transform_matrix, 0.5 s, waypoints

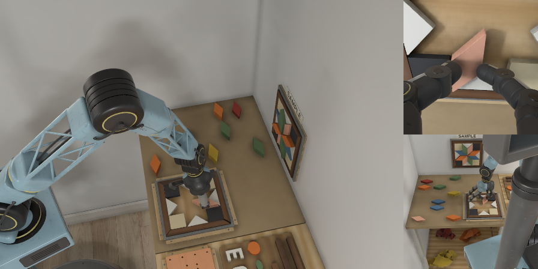R 642 -95 53, 13 -5 -99, 32 95 0, 16, tips 0 -23 176, 30 111 167, 0 17 179, -30 111 167. Base. Camera 255 -829 1376, 31 58 -76, 86 -51 -4
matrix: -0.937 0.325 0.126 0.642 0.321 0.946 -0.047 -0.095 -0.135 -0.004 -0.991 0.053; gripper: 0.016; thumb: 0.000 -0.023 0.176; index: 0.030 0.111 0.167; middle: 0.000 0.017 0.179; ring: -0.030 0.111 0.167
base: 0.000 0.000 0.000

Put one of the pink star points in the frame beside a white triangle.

matrix: -0.937 0.326 0.126 0.645 0.322 0.945 -0.048 -0.097 -0.135 -0.004 -0.991 0.046; gripper: 0.001; thumb: 0.000 -0.018 0.175; middle: 0.000 0.011 0.177; ring: -0.030 0.112 0.167
